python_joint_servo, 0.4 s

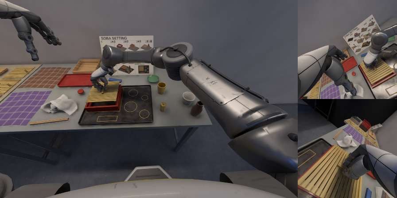R joints 93 6 -96 45 -42 47 125, 613 264 928, -2 0 -100, -5 100 0, 9, tips 16 38 134, 25 63 136, 7 63 135, -11 62 131. L joints 56 82 -14 129 84 -99 56, 539 355 1213, 0 0 -100, -100 0 0, 104, tips 9 10 133, 25 -112 135, 6 -113 135, -11 -113 131. Torso joints 693. Base. Head -3 50. Camera 133 0 1387, 64 -4 -77, -5 -100 0
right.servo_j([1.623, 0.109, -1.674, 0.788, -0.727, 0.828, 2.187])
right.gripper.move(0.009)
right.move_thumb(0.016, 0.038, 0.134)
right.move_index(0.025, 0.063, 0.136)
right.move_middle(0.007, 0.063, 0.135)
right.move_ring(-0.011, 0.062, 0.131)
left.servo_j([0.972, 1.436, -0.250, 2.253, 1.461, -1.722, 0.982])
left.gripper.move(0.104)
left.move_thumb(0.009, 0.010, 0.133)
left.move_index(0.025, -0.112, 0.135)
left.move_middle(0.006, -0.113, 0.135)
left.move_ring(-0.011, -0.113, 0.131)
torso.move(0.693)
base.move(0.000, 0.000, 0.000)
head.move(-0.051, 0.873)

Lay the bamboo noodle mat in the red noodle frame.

right.servo_j([1.585, 0.061, -1.685, 0.735, -0.728, 0.806, 2.158])
right.gripper.move(0.000)
right.move_thumb(0.016, 0.060, 0.126)
right.move_index(0.023, 0.050, 0.131)
right.move_middle(0.006, 0.056, 0.132)
right.move_ring(-0.011, 0.058, 0.130)
left.servo_j([0.972, 1.436, -0.249, 2.254, 1.462, -1.721, 0.982])
head.move(-0.050, 0.873)
